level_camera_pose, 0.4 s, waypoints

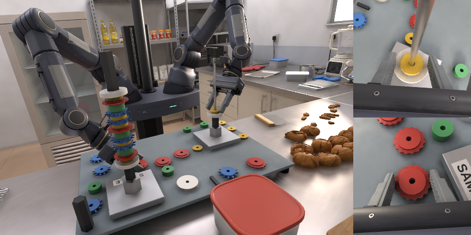R -152 365 573, 70 71 8, 12 0 -99, 53. L 117 256 719, -53 71 -47, -67 0 74, 48. Base. Camera 1213, -3 36 93, 100 8 0
R462591393570571508512500401053 L529564430447571453433500574048 B500500500

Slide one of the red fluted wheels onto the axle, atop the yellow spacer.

R464581394570571509513500401045 L537563439447571453434500575048
